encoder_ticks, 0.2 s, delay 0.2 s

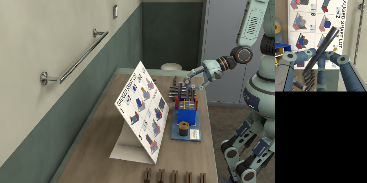R joints -30 14 137 43 -50 16, 494 149 250, 91 -6 -42, 31 -60 74, 7, tips 0 -21 146, 4 5 145, -6 5 144. Torso joints 280. Base. Camera 873 1107 750, -15 -87 -47, -98 18 -3
1709,2210,3607,2539,1481,2228,7,0,-21,146,4,5,145,-6,5,144,280,0,0,2048

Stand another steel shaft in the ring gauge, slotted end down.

1622,2354,3545,2630,1270,2556,16,0,4,133,-21,-12,122,18,-10,124,280,0,0,2048
